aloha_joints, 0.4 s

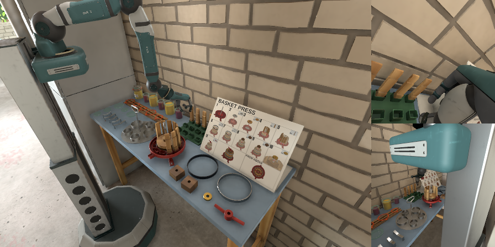R joints 22 73 107 -49 1, 557 -184 1001, 20 -7 -98, 90 -37 21, 11, tips 15 29 124, 15 65 126, 6 43 74. Torso joints 988. Base. Camera 125 -1022 1535, 37 75 -55, 87 -49 -7
[0.384, 1.274, 1.862, -0.852, 0.012, 0.11, 0.015, 0.029, 0.124, 0.015, 0.065, 0.126, 0.006, 0.043, 0.074, 0.988, 0.000, 0.000, 0.000]

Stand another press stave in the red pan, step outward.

[0.299, 1.328, 1.547, -0.532, -0.487, 0.11, 0.015, 0.029, 0.124, 0.015, 0.066, 0.126, 0.006, 0.043, 0.074, 0.988, 0.000, 0.000, 0.000]
